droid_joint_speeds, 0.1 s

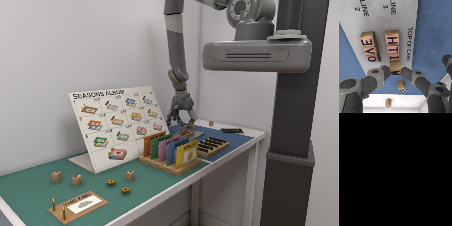R joints 19 59 -10 121 58 -14 -66, 403 -295 864, -1 -35 -94, 99 -14 5, 17, tips 0 -21 175, 30 95 176, 0 19 178, -30 95 176. Torso joints 957. Base. Camera -97 837 1176, 46 -87 -20, -88 -47 1

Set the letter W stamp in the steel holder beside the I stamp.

[0.09, 0.08, 0.08, -0.04, -0.06, -0.08, 0.07, 0.98, 0.000, 0.000, 0.000, 0.000, 0.000, 0.000, 0.000, 0.000, 0.000, 0.000, 0.000, 0.000, 0.000, 0.000, 0.000, 0.00]
